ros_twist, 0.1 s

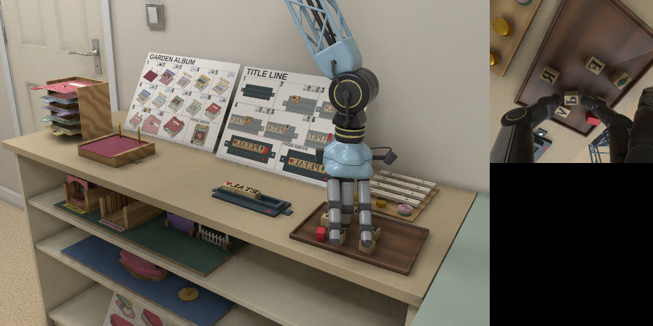R 704 -133 836, 0 0 -100, -60 -80 0, 33, tips 0 -29 176, 30 123 158, 0 27 178, -30 124 157. Camera 34 -736 1302, 53 77 -37, 83 -56 2

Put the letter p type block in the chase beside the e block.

twist: {linear: {x: 0.002, y: 0.000, z: -0.006}, angular: {x: 0.00, y: 0.00, z: 0.00}}
gripper: {position: 0.027}
thumb: {thumb_x: 0.000, thumb_y: 0.021, thumb_z: 0.000}
index: {index_x: 0.000, index_y: 0.000, index_z: 0.000}
middle: {middle_x: 0.000, middle_y: -0.026, middle_z: 0.000}
ring: {ring_x: 0.000, ring_y: 0.000, ring_z: 0.000}
